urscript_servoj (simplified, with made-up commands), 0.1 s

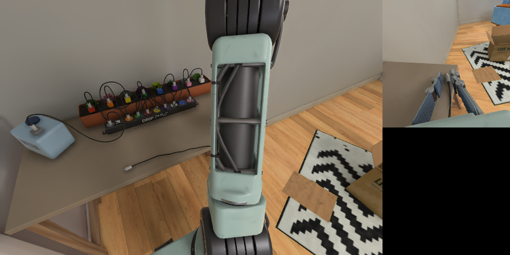R joints 20 26 -19 140 -152 41 0, 376 -403 819, 36 -77 -53, -91 -43 -1, 24. Torso joints 210. Base. Camera -7 100 1348, 63 -30 -71, -43 -90 0
servoj([0.3553, 0.4579, -0.3260, 2.4389, -2.6451, 0.7118, 0.0084])
rq_move(210)
set_torso([0.210])
set_base([0.000, 0.000, 0.0000])

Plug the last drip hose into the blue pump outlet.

servoj([0.3669, 0.5012, -0.3111, 2.4350, -2.6571, 0.7442, 0.0403])
